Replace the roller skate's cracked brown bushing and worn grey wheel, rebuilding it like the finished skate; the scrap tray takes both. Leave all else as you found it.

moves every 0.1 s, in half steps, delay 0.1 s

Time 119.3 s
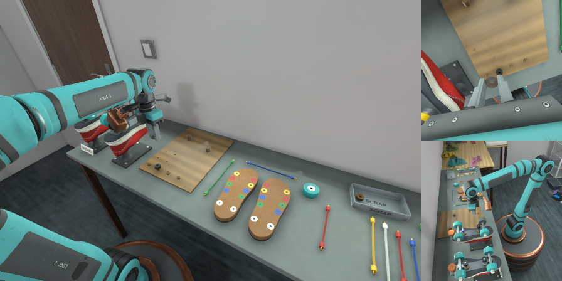C536 R435613425500600499577499437026

R440416591501488501500
R440420591501488501500
R438424595500486500500
R438428595500486500500
R437436597501488501500
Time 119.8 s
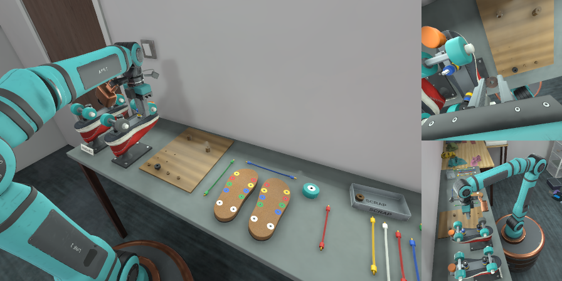C536 R423597444500600499583499444026

R440446594501490501500
R450474576
R464500555
R481518529
R491520511
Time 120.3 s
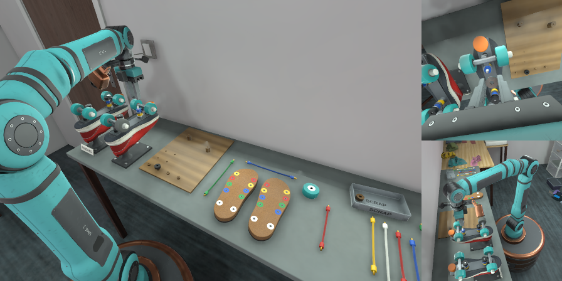C536 R412590461500600499586500448026

R499514501
hold
hold
hold
R501508499
R501520499
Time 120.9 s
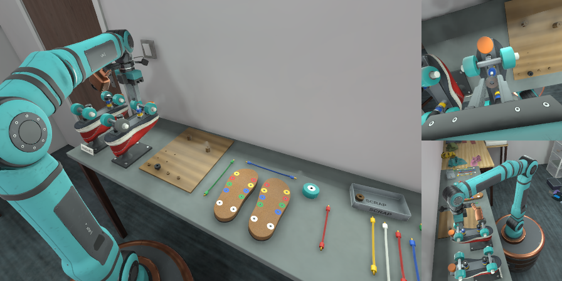C536 R412593462500600500586500448026

R501532499
R501536499
R501534499
R500532497
R500530497
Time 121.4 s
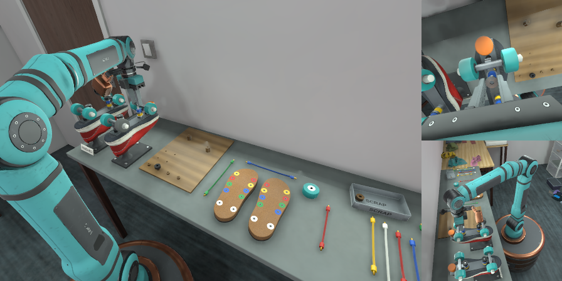C536 R412599462500600500586500448026

R500532497
R500522497
hold
hold
hold
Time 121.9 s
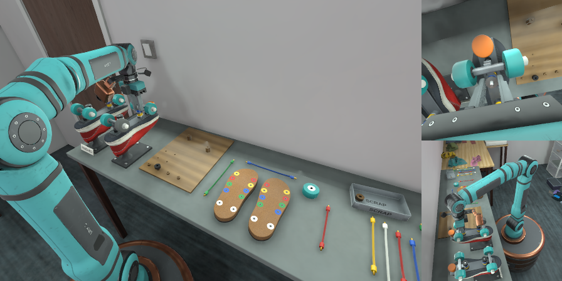C536 R412604462500600500586500448026

R500498497500498500510
R500498497500498500508
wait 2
R501496499
R501484499
R500468500
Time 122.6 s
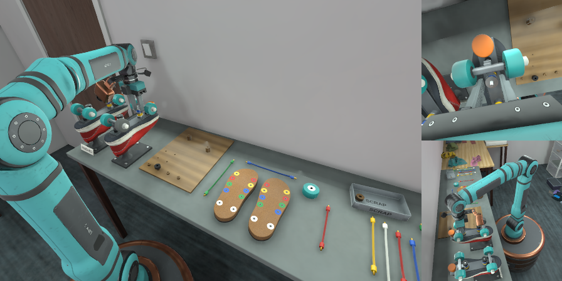C536 R412604462500600500586500449034

R499446499
R502434493500502500500
R514444468500504500500
R529468437500506500500
R543506408500510500500
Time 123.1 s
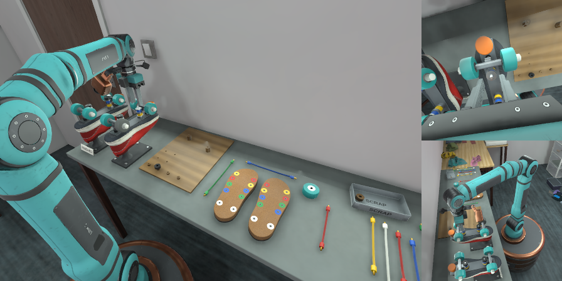C536 R413595460500600499585500448034

R551538390500512500500
R554564385500514500500
R554578385500516500500
R552584389500516500500
R552590392499518499500
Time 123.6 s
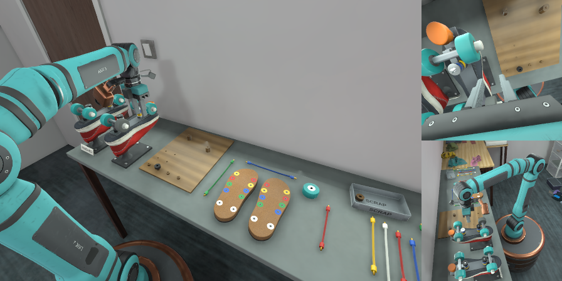C536 R423604438499600500580500440034

R548594396499518499500
R546600400499518499500
R540606408500516500500
R537608419501514499500
R528602439501510499500
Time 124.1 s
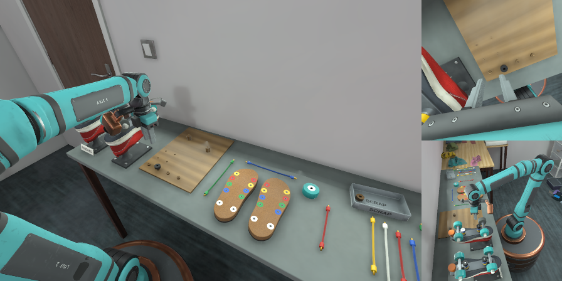C536 R433625418499600500573500431034

R517588460499508499500
R508564479
R503544492
R500522497500500500500
hold
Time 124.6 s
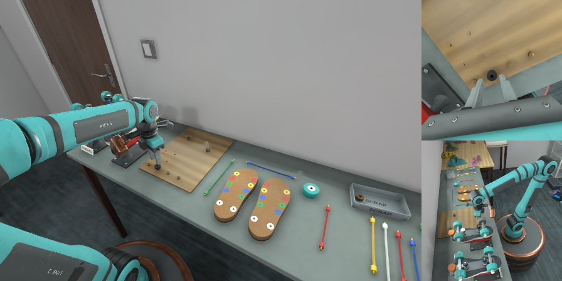C536 R436640412500600499569500428034

R499502499
hold
hold
hold
R500506497
R499514496
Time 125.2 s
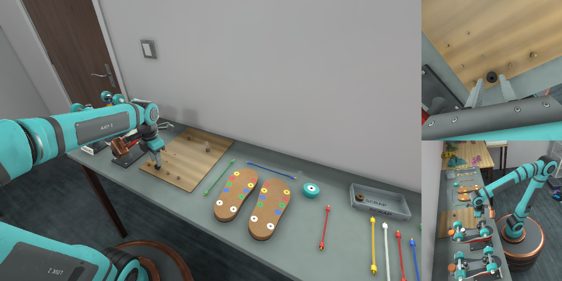C536 R436641412500600500570500428034

R497528497
R497534497
R499528499
hold
hold
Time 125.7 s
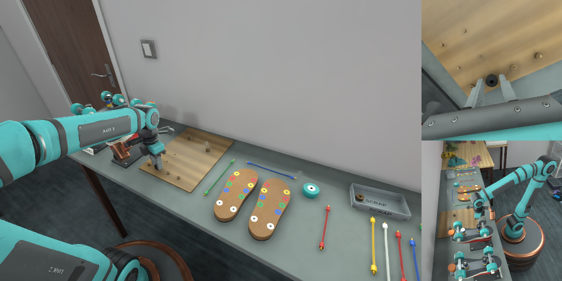C536 R436647411500600500570500428034

R499500499500500500466
hold
hold
hold
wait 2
R499476499
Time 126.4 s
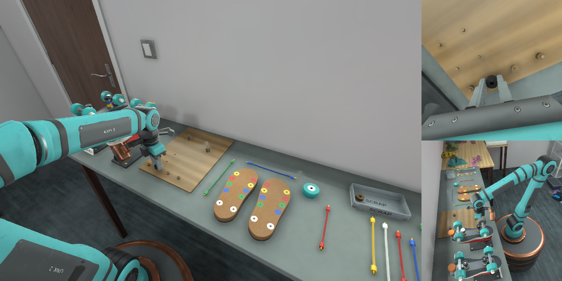C536 R436647411500600499570500428024

R499452501
R495418510501496499500
R488398522501490499500
R479386542500484500500
R471384557500478500500
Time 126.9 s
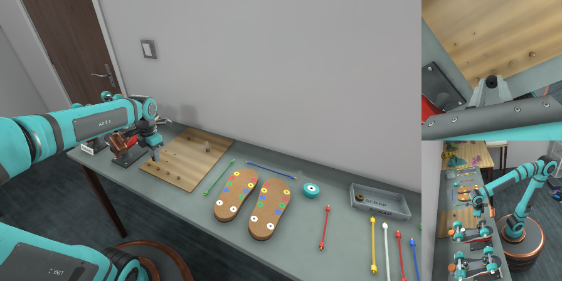C536 R434633415500600500573500431024

R466388569500474500500
R462392576500472500500
R459396582500470500500
R457398586500470500500
R457400589501470501500
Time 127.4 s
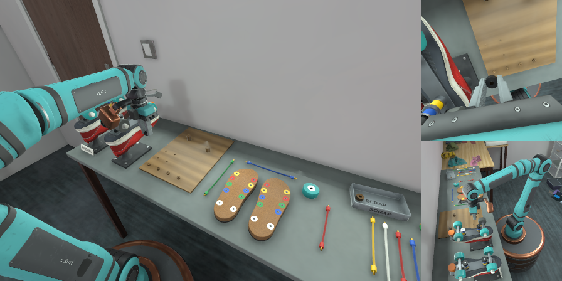C536 R427611430501600499585499447024

R456404590501472501500
R454408592501472501500
R453412596500472500500
R451420597500472500500
R453432596500476500500
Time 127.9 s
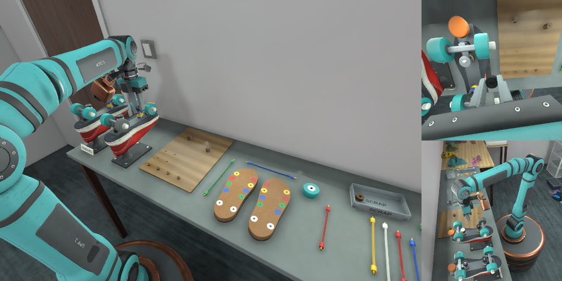C536 R417592450500600500594499465024

R462462579500482500500
R472492558
R483514532
R491520514501498501500
R497514503
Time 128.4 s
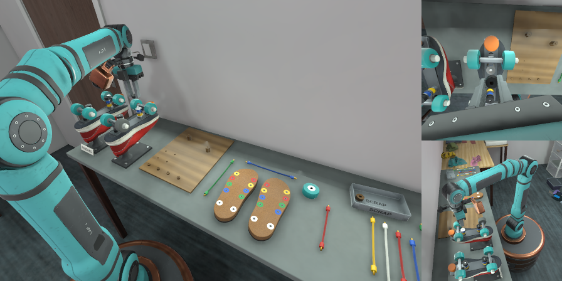C536 R412589462500600499596499472024

hold
hold
hold
R501508499
R501520499
R501530499
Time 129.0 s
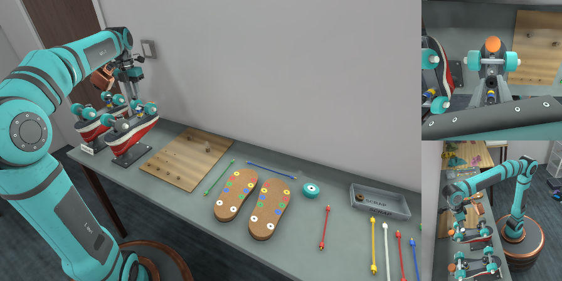C536 R412591462500600500596500473024

R501536499
R500532497
R500528497
R500522497
R500520497
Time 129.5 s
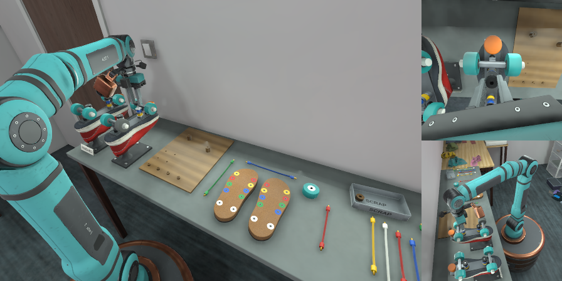C536 R412598462500600499596500473024

hold
hold
hold
R501500499500546500500
R501500499500592500500
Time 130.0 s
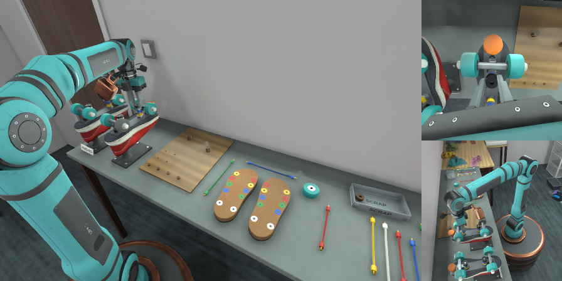C536 R412600462500600500596500472024

R500500497500632500500
R500500497501644499500
R499500499500648500500
R499500499500648500500
R499500499500648500500
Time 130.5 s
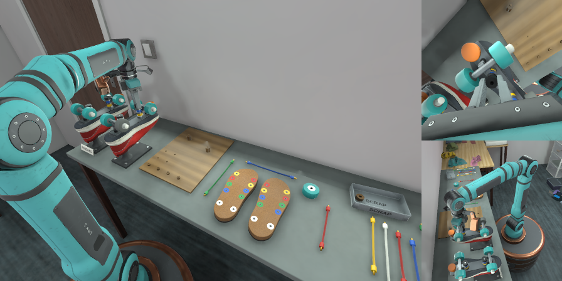C536 R412600462500600500538500407024

R500500500500648500500
R500500500500648500500
R500500500500648500500
R500500500500648500500
R500500500500648500500
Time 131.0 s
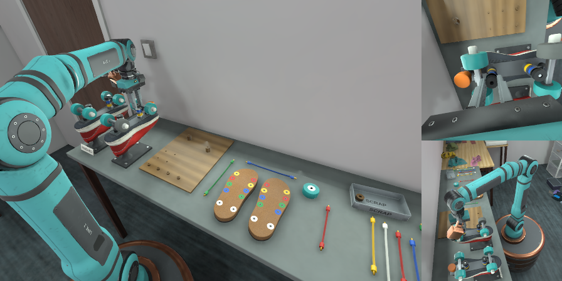C536 R412600462499600500439500421024

R500500500500648500500
R500502500500648500500
R500502500500648500500
R500502500500648500500
R501502501500648500500
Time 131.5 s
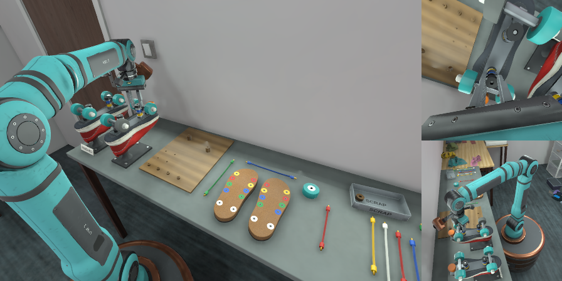C536 R412600461500600500401499512024

R501502501500648500500
R501502501500648500500
R501502501500648500500
R501502501500648500500
R501502501500648500500
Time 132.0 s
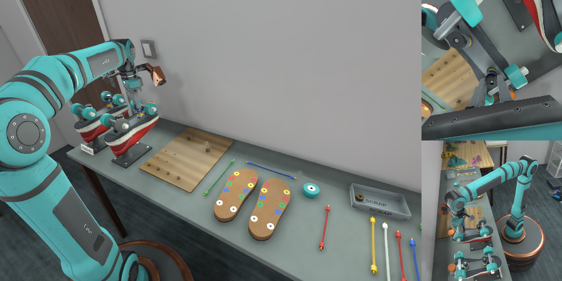C536 R412600462500600500461500592024

R503502500500648500500
R503502500500648500500
R501502499500648500500
R501502499500646500500
R501502499500646500500
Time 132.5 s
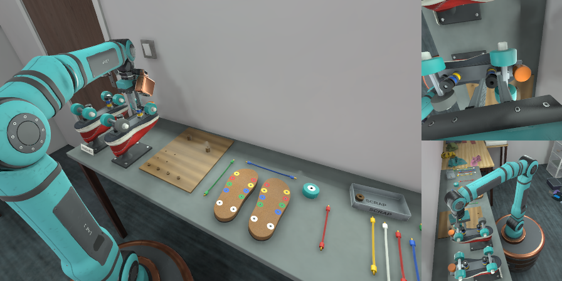C536 R412600462500600500560500580024

R501502499500640500500
R501502499500602500500
R501502499500558500500
hold
hold
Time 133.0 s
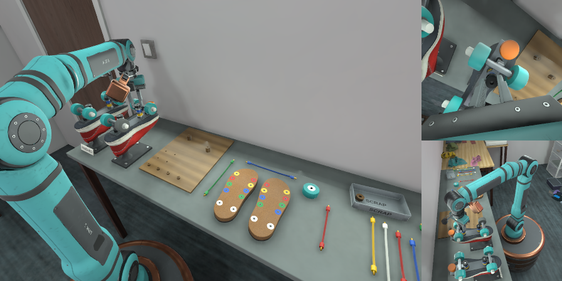C536 R412600462500600500598500518024

hold
hold
R500498497
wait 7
R500498497500500500510
R500498497500500500509
hold
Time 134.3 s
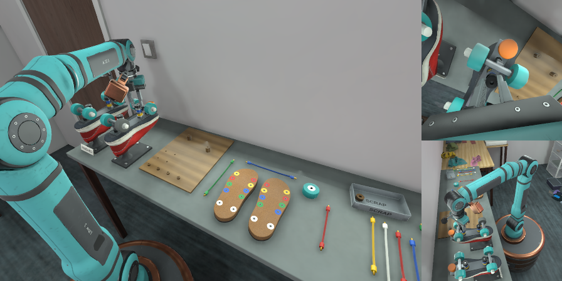C536 R412601462500600500599500517034

hold
R500498497500490500500
R501498499500452500500
R501500499500410500500
R501500499500378500500
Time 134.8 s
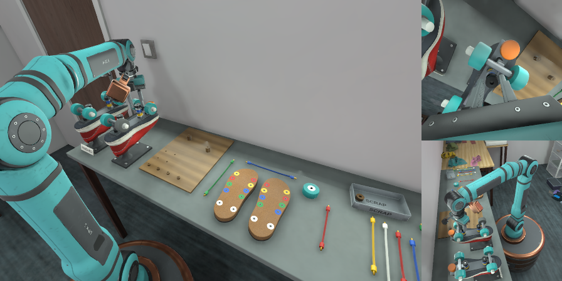C536 R412601462500600500593500537033

R501500499500364500500
R500498497500362500500
R500498497500362500500
R499498499500362500500
R499498499500362500500
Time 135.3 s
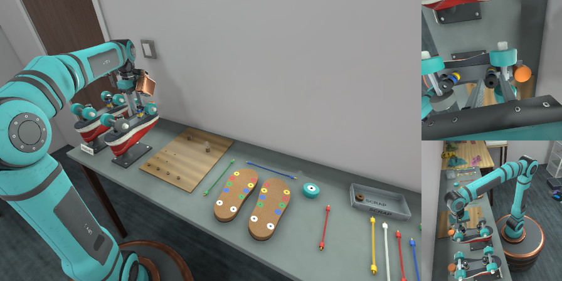C536 R412601462500600500523500597033

R500498497500362500500
R500496497500362500500
R500496497503362500500
R500496497503362500500
R500498497501362501500
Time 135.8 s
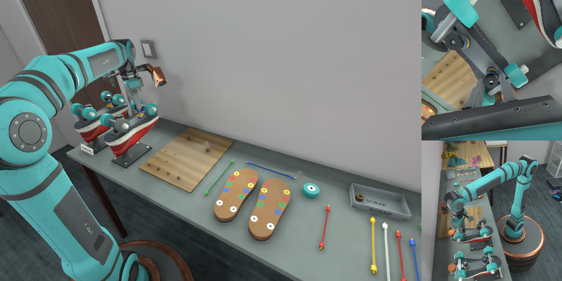C536 R412601462500600500432500573033

R500498497500362500500
R501498499500362500500
R500498497500362500500
R500496497501362501500
R500496497501362501500
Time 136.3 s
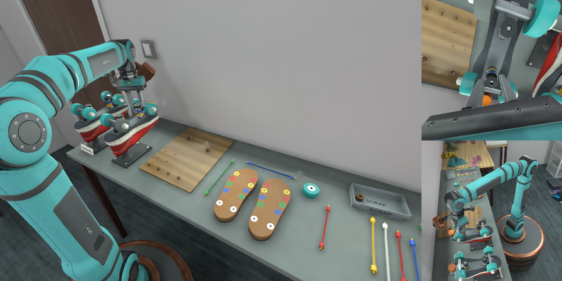C536 R412601462500600500401500484033

R500498497501362501500
R500498497500362500500
R500498497500360500500
R500498497500360500500
R501498499500362500500
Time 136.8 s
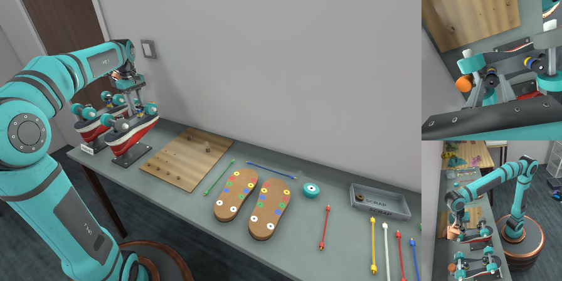C536 R412601462500600500459500409033

R500498497500362500500
R501496499500362500500
R500496497499362501500
R500496497499362501500
R500498497500372500500
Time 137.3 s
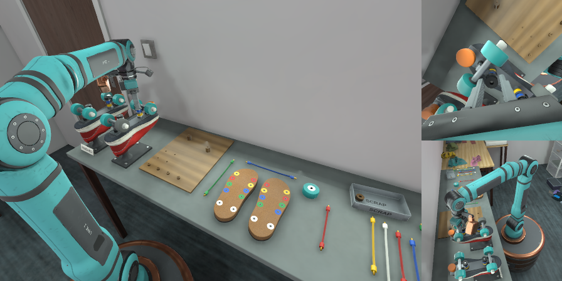C536 R412601462500600500553500415033

R500498497500410500500
R500498497500452500500
hold
R500498500499496499467
hold
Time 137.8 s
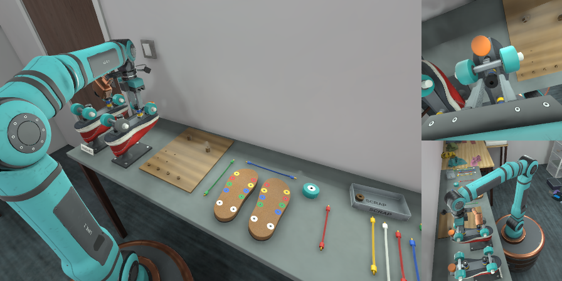C536 R412601462500600500582500443029

hold
hold
R500498497500512500500
R500498497500550500500
R500498497500590500500
R500498497500622500500
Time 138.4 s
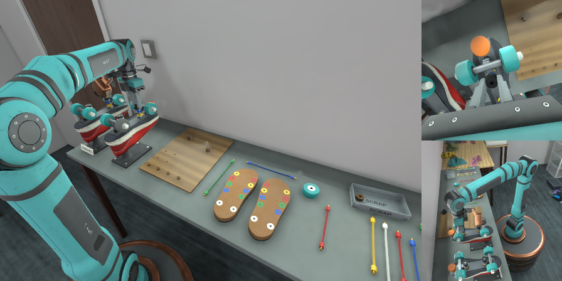C536 R412601462500600500574500432024

R500498497500634500500
R500498497500638500500
R500498497500638500500
R500498497500638500500
R500498497500638500500
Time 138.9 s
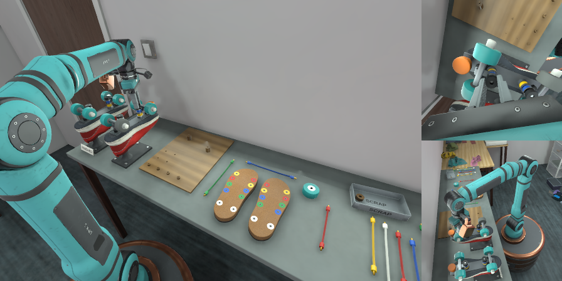C536 R412601462500600500489500401024

R500498497500638500500
R500498497500638500500
R500498497500638500500
R500498497500638500500
R500498497500638500500
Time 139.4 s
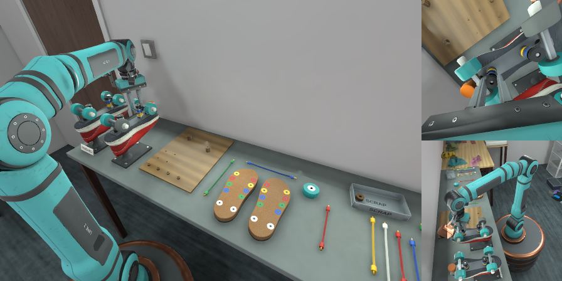C536 R412601462499600500411500454024

R500498497500638500500
R500498497500638500500
R500498497500640500500
R500498497500640500500
R500498497500638500500
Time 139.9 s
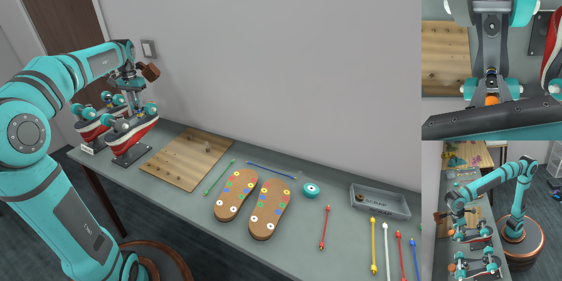C536 R412601462500600501413500549024

R500498497500638500500
R500498497500638500500
R500498497500638500500
R500500497500638500500
R500500497500638500500
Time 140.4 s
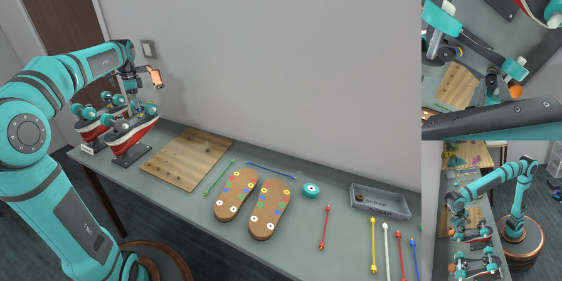C536 R412601462500600500492500600024

R500500497500638500500
R500500497500638500500
R500500497500638500500
R500500497500638500500
R500500497500630500500
